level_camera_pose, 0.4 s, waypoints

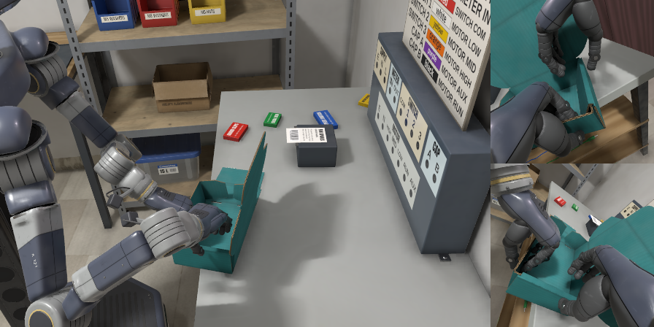R -118 724 675, 7 98 19, 34 -21 92, 42, tips 15 19 124, 21 75 125, 4 75 125, -13 76 121, -27 77 109. L -180 780 727, 15 96 -22, -98 17 7, 3, tips 16 -25 124, 21 -42 122, 4 -44 124, -13 -50 121, -27 -50 109. Base. Camera 1614, -3 61 79, 100 4 0
R470681419507598519534479592042t500500500i500500500m500500500r500500500l500500500 L455695432515596478402517507003t500500500i500500500m500500500r500500500l500500500 B500500500

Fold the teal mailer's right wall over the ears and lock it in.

R471694419507598518534481592042 L455695432515596478402517507002t499499500m500500499
